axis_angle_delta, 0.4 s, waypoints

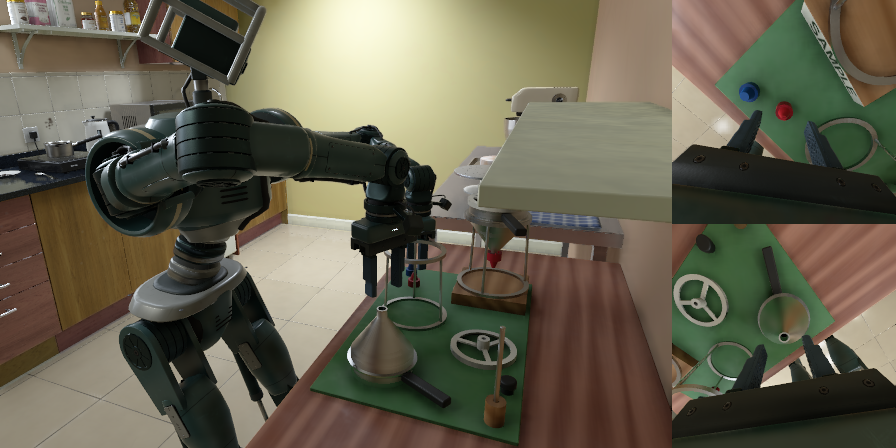R 437 -72 181, -1 0 -100, -47 -88 0, 50. L 399 298 79, -1 1 -100, 62 -79 -1, 60. Base. Camera 669 -773 533, -40 86 -31, 91 41 -3

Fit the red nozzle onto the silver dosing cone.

right position: -0.2 0.1 -5.5; rotation: -0.07 -0.16 0.98 0.6
left position: -0.1 -0.2 -5.8; rotation: -0.05 -0.99 -0.15 0.6
base: 0.0 0.0 0.0
